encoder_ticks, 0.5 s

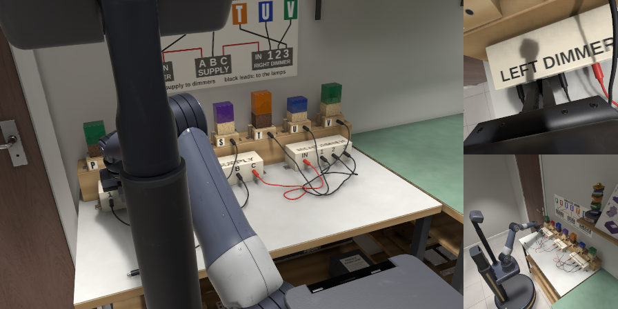R joints -20 45 64 -11 47 26, 671 185 48, 43 0 -90, -1 -100 0, 11. Torso joints 377. Base. Camera -335 176 621, 86 -27 -43, -33 -94 -5
1824,2564,2773,1919,2587,2345,11,377,0,0,2048

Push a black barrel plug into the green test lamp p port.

1824,2560,2776,1919,2590,2344,24,377,0,0,2048
